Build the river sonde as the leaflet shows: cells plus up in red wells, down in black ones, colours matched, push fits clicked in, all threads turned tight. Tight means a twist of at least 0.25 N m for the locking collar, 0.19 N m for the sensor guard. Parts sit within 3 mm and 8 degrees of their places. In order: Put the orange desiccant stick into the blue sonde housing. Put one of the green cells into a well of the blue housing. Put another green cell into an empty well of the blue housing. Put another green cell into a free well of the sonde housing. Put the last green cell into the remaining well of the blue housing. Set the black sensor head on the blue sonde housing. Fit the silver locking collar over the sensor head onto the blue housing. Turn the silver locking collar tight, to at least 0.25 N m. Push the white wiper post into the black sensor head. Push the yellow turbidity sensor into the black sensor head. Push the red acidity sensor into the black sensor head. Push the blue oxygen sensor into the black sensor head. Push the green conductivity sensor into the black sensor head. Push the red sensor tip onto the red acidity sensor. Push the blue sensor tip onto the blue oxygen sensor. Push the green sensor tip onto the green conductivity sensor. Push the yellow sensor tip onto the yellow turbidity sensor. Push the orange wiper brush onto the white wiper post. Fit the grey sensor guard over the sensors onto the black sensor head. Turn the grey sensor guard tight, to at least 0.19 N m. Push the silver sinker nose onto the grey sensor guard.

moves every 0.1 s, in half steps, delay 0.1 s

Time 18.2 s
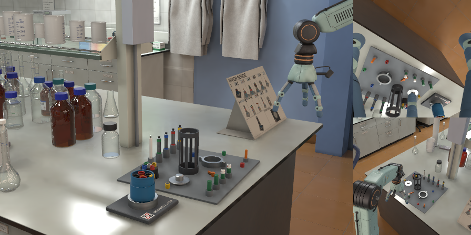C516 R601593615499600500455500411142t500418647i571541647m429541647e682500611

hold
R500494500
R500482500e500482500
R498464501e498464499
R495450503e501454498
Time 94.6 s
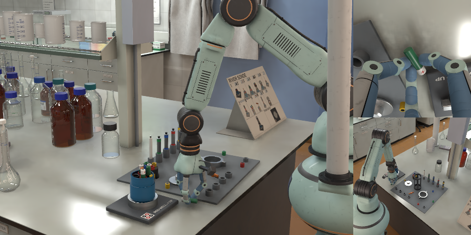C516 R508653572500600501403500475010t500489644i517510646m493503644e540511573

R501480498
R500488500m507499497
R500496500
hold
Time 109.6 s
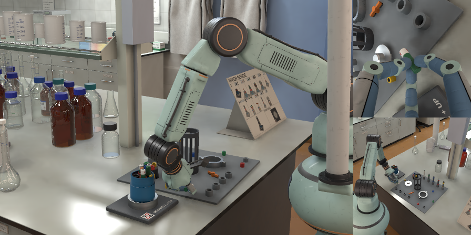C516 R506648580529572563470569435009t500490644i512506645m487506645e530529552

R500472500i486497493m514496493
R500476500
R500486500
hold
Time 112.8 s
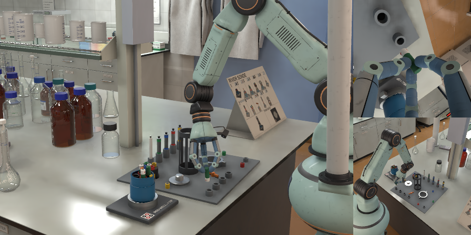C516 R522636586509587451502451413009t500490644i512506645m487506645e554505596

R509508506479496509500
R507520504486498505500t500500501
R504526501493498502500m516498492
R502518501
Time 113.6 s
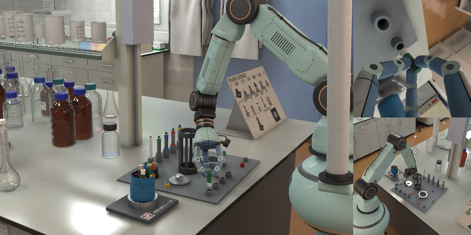C516 R524640587506580440507440421010t500489644i512506645m487506645e551512605

R501504498499500502500
R501506498498502501500t500500501
R502508499498502501500
R502508501
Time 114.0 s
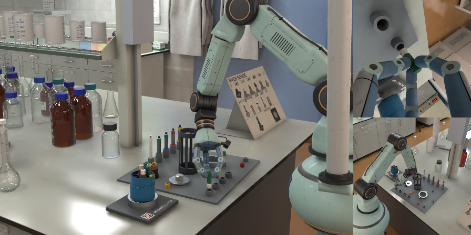C516 R524641586505579439507439421010t500489644i512506645m487506645e551512605

hold
R500502500
R500508500
R500514500
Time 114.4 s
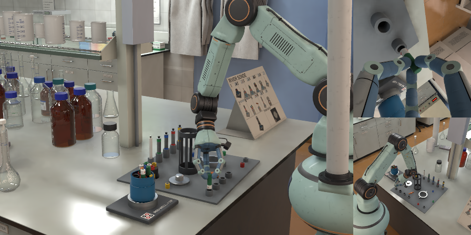C516 R524642586505579439507439421010t500489645i512507645m487506645e551513606

R500518500
R500518500
R500518500
R500516500
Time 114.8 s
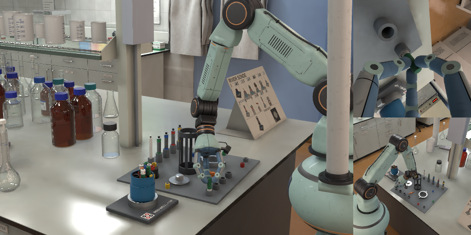C516 R524646586505579439507439421010t500489645i512507645m487506645e549516607

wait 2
R500500500
hold
Ri489497495m511497495
Ri496499498m504499498
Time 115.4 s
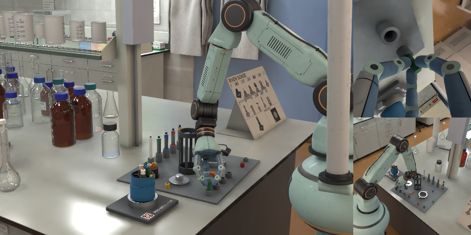C516 R524647586505579439507439421010t500489645i512506645m487506645e548518608

Rt500499500i501501500m499501500
Rt500497500i503502500m497502500
Rt500494500i504503500m496503500
Rt500491501i506504500m494504500
Rt500492501i504503501m497503501
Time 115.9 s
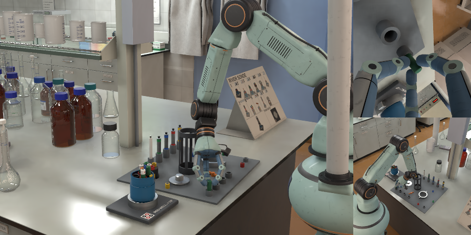C516 R524647586505579439507439421016t500486645i515508645m484508645e548518608

Rt500495501m498502501
R500498500
R498488506
R499478512
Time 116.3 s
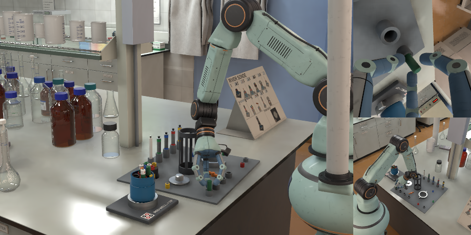C516 R524647586505579439507439421028t500479646i519511646m481511646e548517607

R498472514
R498470516
R498468514502500501500
R499468512508500502500t500499500
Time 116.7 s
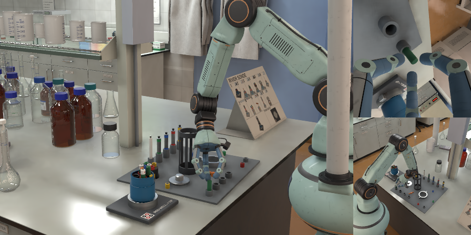C516 R524642589505579439507439421028t500479646i519511646m481511646e551514607

R501472504514500502500
R500476500518500501500
R501476498521500499500
R501474498523498500500
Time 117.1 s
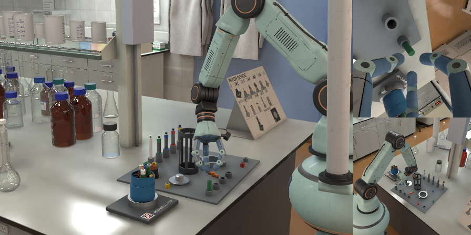C516 R524636591503585447508447416028t500478646i519511646m481511646e555506603

R499476498522498502500
R501476498522500502500
R501480498518500501500
R499486498514500502500
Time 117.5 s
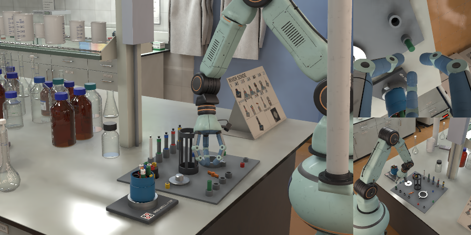C516 R524630591503592462509462408028t500478646i519511646m481511646e561498595

R500492500
R500498500
hold
hold
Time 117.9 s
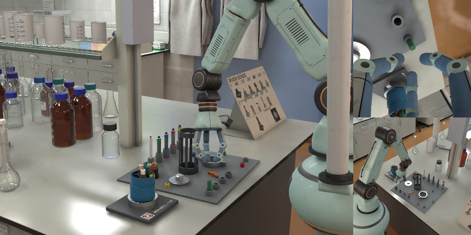C516 R524629591502595467509467406028t500478646i519511646m481511646e563495592

R500484500501502498500
R501470498503506497500
R501466496505516495500
R502472494508524492500
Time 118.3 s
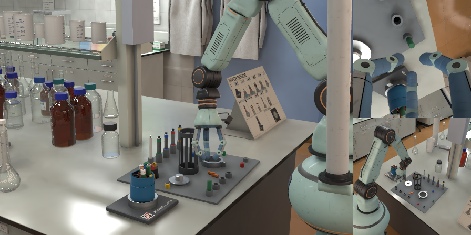C516 R524625591502595468507468405028t500478646i519511646m481511646e565494590

R500480494509530490500t500503499i496498498m505498498
R500490492510532492500t500502500i498499500m502499500
R500498492510532492500t500503499i496498498m504498498
R500500494510532492500t500506498i492495497m508495497
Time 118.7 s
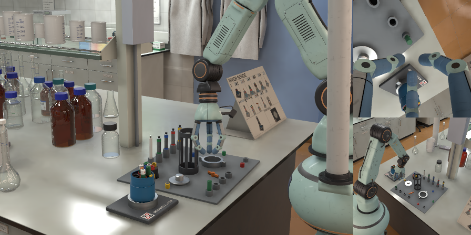C516 R524621589502597474485475404024t500480646i517510646m483510646e569490586

R500504492510534492500t500501500i499499500m501499500
R500506492510536492500t500503499i496498498m504497498
R500508492510534494500t500497502i505503503m495503503
R500510494512534495500
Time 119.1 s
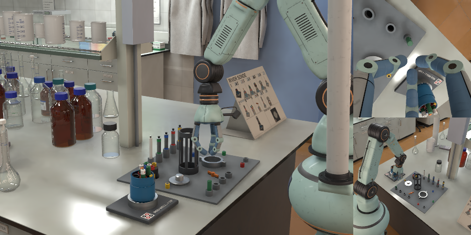C516 R524622588501598481459484410016t500483645i513507644m487507644e569489583

R502512492512534495500
R502514492509534496500
R500516492509534498500
R500518494511534499500
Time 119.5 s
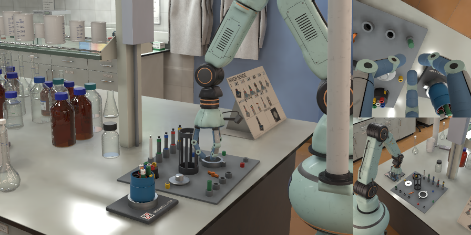C516 R524624587501599489437492423023t500480646i517510647m483510647e568489581

R502522492511534499500
R502526492509532498500
R500536494509530498500
R500544494508528500500
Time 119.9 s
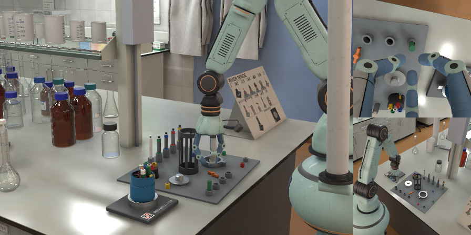C516 R524629585500600496420498440024t500480647i517510647m483510647e565491580

R501542496506520502500
R501534498
R500520500500502500500
R500506500
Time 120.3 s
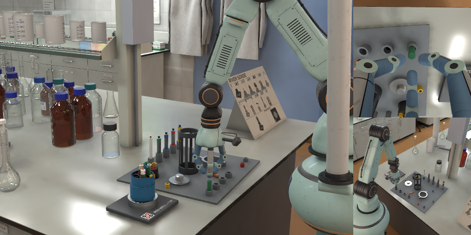C516 R524638584500600500412500453024t500480647i517510647m483510647e558496580

hold
hold
R500514500
R502528501
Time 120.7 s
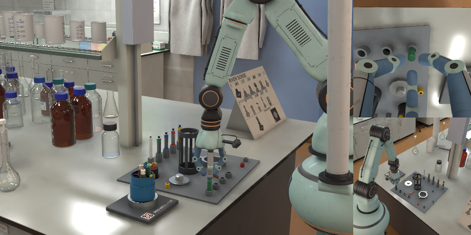C516 R524639584500600500412500453024t500480647i517510647m483510647e557496580

R502528501
R500522500502500501500
R500512500
hold
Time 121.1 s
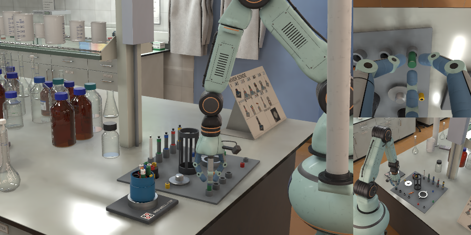C516 R525644585500600500412500453024t500480647i517510647m483510647e553500581

hold
Rt500505500i495497500m505497500
hold
Rt500505500i495497500m505497500
Rt500505500i495497499m506497499
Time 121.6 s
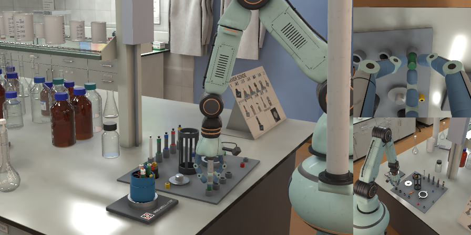C516 R524645585500600501412500453017t500484647i514508647m486508647e552500581

Rt500505500i495497499m505497499
Rt500501499i497498498m503498498
Rt500505496i492495495m508495495
Rt500509494i487493492m513493492
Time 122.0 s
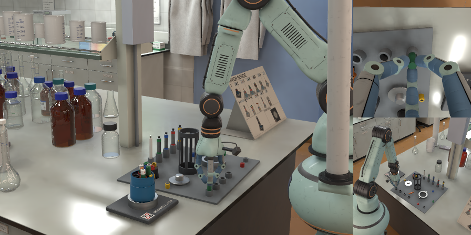C516 R524644585500600501412500453011t500487647i512507647m488507647e552500581

R500498500t500511495i486492492m514493492
R500484500
R500468500
R498452499500502500500
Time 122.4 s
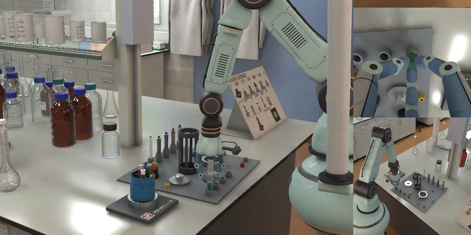C516 R524643585500600501412500453009t500487646i511506646m489506646e553499580

R492442498501504498500
R475432491501514498500
R458428485500526500500
R447436480498532499500
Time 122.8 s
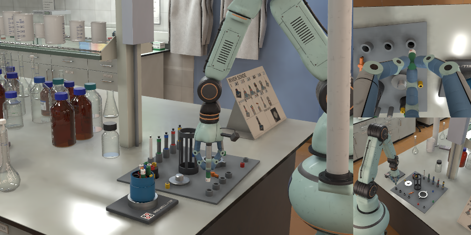C516 R522631584500600501410500457009t500488646i511506646m489506646e562492578

R441444480498534499500
R439452480500536500500
R439458480500536500500
R442460479500536500500
